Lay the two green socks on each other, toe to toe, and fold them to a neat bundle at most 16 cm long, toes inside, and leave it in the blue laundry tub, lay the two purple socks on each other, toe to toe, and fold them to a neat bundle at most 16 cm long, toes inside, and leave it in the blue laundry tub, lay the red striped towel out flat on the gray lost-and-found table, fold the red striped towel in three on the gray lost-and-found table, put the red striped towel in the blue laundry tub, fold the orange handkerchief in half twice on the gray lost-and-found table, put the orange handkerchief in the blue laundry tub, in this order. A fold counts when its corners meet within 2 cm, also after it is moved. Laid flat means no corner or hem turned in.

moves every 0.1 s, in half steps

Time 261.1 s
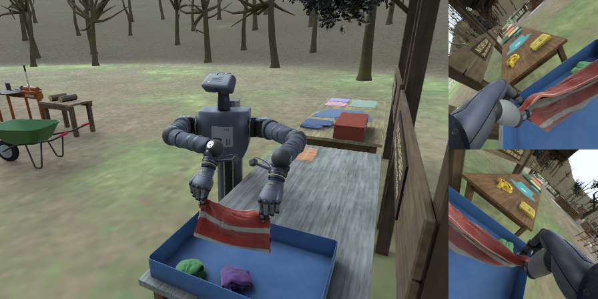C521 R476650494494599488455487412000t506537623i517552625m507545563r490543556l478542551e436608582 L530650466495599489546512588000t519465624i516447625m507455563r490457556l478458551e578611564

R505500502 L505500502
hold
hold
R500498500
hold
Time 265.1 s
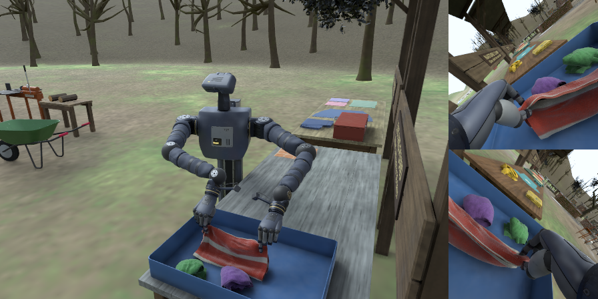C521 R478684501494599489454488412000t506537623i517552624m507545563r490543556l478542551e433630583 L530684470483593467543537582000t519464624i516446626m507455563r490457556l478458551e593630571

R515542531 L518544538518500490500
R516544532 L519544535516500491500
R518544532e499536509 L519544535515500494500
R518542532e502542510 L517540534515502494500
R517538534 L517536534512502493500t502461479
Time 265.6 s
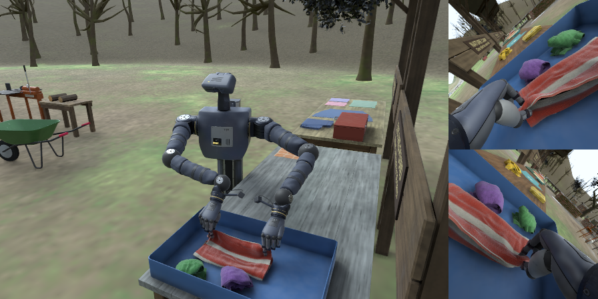C521 R482696509494599489454488412000t506537623i517552624m507545563r490543556l478542551e433640585 L536696481490598481546521586000t519464624i516447625m507455563r490457556l478458551e596631573

R517530534 L519530533510500493500
R514522529 L514522529509500496500e512494508
R511516521 L510516519507500497500
R507510510 L507512510
hold
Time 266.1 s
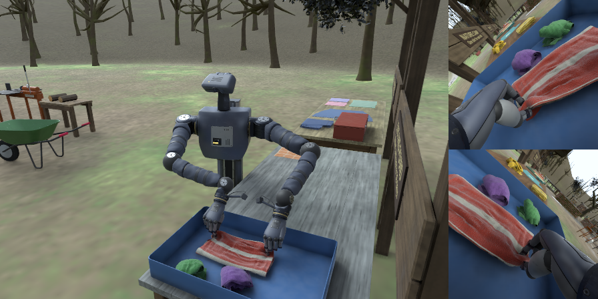C521 R486702517494599489454487412000t506537623i517552624m507545563r490543556l478542551e433644587 L540702488494599489547513587000t519464624i516447625m507455563r490457556l478458551e599630575

hold
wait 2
R501504502t513532486i506471483m500500501 L503504501t501465483i507532481
Rt511513496i502491495m500498503r500498503l501499503 L503504503t498486494i502512494m500500503r500500503l501502502
R502504504502500499500t509488502i498515501m500497507r500499505l501497505 L503504503t496510500i499486500m500503507r500504506l500501505
R502504506t509479502i497524501m500499510r500498506l500498504 L503504503502500499500t496519500i499477500m500501506r500504507l500502505
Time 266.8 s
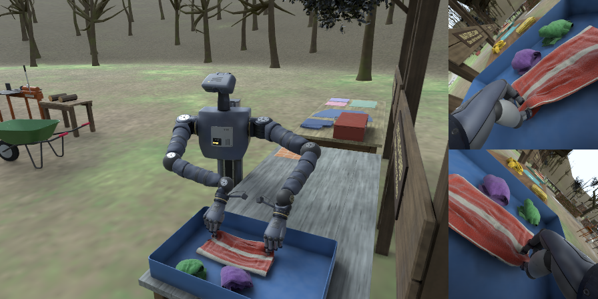C521 R486702517494599489454488412000t506537623i518554625m507544565r490542558l479541553e433644587 L540702489494599489547512588000t519465624i516446625m507455565r490457558l478460552e600630575

R502504504t511478501i497526500 L502504504t496521500i499475500r500502506l500501504
R501502502502500499500t505485500i498521499m500501504r500500502l500500502 L502502504502500499500i499479499m500500502r500500504l501500502
R502500504t501496500i499513499r500500502 L502500504t500504500i500486499m499500505l501500502
R502500504t499501500r500500502 L500498504t500499500i500492499
R502500504502500499500i499502500r500500502l500500502 L502498504i500497500r500500501l500500502
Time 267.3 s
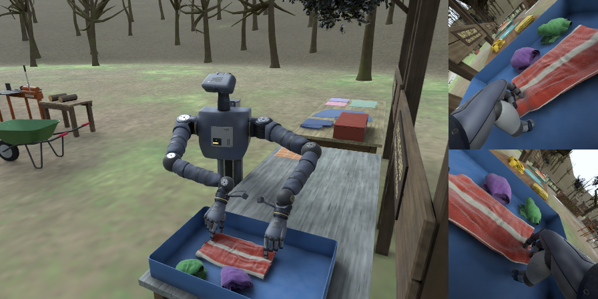C521 R487703519495599490454489412034t516515624i514584624m507543574r490541564l478539557e433644587 L541703490495599491547511588033t515484624i515415624m506457573r490460565l479461558e600630576

R502500506i500499500r500500502 L502498504502500499500i500502500m500500501
R502500506i500497500 L502500504i500507501
R502500504i501496501l501500501 L502500504i500508501
R502500504502500499500i501494501 L504500505
R502500506i501495501 L504500505502500499500i500504500
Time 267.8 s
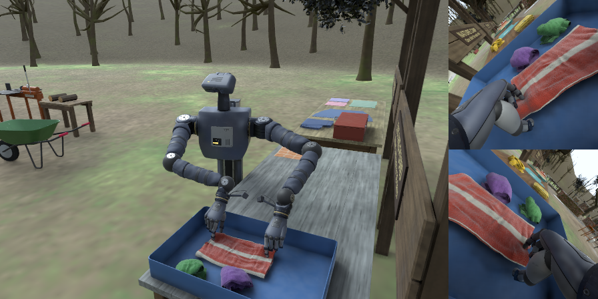C521 R488703520495600491454490412031t515516624i515581625m507543574r490541566l479539559e432644587 L541703491495599491547510588029t515483624i515422625m506457574r490460566l478461559e601630576

R502500506i500495500 L502500506i500503500
R502500506i500496500 L501500506
R502500504
R502498504502500499500 L502500504501500497500
R503496503504500498500 L502496504503500497500
